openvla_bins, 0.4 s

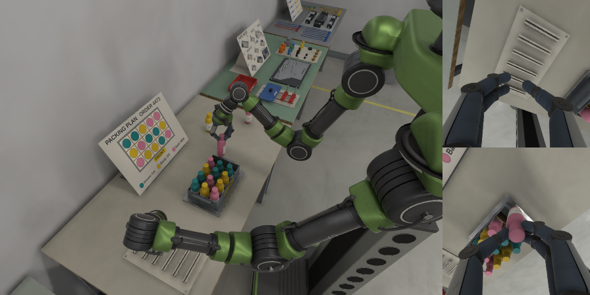R 3 -48 1182, -2 69 73, 91 -28 29, 15, tips 0 -18 144, 12 16 145, -12 13 146. L -203 316 865, -5 70 72, 12 -71 70, 19, tips 0 19 145, 12 -17 147, -12 -18 147. Base. Camera 1018, 4 -70 -71

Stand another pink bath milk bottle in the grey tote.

116 136 121 128 128 128 0 128 128 128 128 128 128 128 128 128 128 128 128 128 128 128 39 128 128 128 128 128 128 128 128 128 128 128 128
